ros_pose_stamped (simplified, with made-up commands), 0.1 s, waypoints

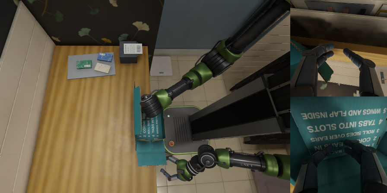R 445 -33 884, 5 21 -98, -1 98 21, 25, tips 0 -21 145, 12 21 147, -12 21 146. L 363 245 878, 70 -10 -71, 7 100 -7, 23, tips 0 21 145, 12 -19 147, -12 -20 147. Base. Camera 505 143 1675, -8 -33 -94, -100 6 7
right_pose: {position: {x: 0.4454, y: -0.0327, z: 0.8838}, orientation: {x: -0.002, y: 0.994, z: 0.104, w: 0.027}}
right_gripper: {position: 0.0251}
right_thumb: {thumb_x: 0.0000, thumb_y: -0.0214, thumb_z: 0.1450}
right_index: {index_x: 0.0115, index_y: 0.0206, index_z: 0.1465}
right_middle: {middle_x: -0.0115, middle_y: 0.0211, middle_z: 0.1461}
left_pose: {position: {x: 0.3628, y: 0.2453, z: 0.8782}, orientation: {x: 0.020, y: 0.924, z: -0.045, w: 0.378}}
left_gripper: {position: 0.0230}
left_thumb: {thumb_x: 0.0000, thumb_y: 0.0205, thumb_z: 0.1455}
left_index: {index_x: 0.0115, index_y: -0.0194, index_z: 0.1467}
left_middle: {middle_x: -0.0115, middle_y: -0.0197, middle_z: 0.1470}
base: {forward: 0.0000, left: 0.0000, turn_left: 0.000}

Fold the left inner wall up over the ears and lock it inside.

right_pose: {position: {x: 0.4435, y: -0.0331, z: 0.8657}, orientation: {x: -0.003, y: 0.993, z: 0.115, w: 0.023}}
right_gripper: {position: 0.0480}
right_thumb: {thumb_x: 0.0000, thumb_y: -0.0441, thumb_z: 0.1497}
right_index: {index_x: 0.0115, index_y: 0.0209, index_z: 0.1466}
right_middle: {middle_x: -0.0115, middle_y: 0.0217, middle_z: 0.1459}
left_pose: {position: {x: 0.3750, y: 0.2357, z: 0.9185}, orientation: {x: 0.027, y: 0.947, z: -0.079, w: 0.310}}
left_gripper: {position: 0.0223}
left_thumb: {thumb_x: 0.0000, thumb_y: 0.0204, thumb_z: 0.1448}
left_index: {index_x: 0.0115, index_y: -0.0198, index_z: 0.1463}
left_middle: {middle_x: -0.0115, middle_y: -0.0188, middle_z: 0.1460}
base: {forward: -0.0001, left: -0.0009, turn_left: 0.000}
